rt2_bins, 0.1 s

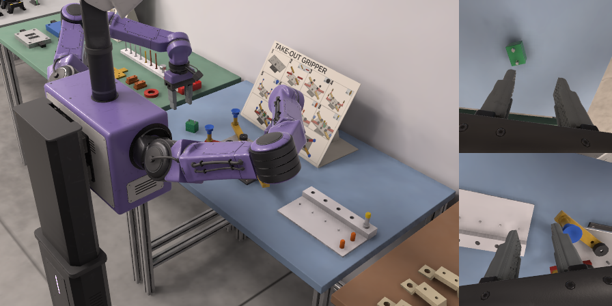R 411 -287 1010, 0 1 -100, -38 93 1, 42. L 459 239 973, 0 -1 -100, -100 6 0, 52. Base. Camera -562 -1171 1938, 55 62 -56, 75 -66 1

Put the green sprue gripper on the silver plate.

0 129 108 125 128 128 128 140 132 127 124 128 128 94 113 128 128 128
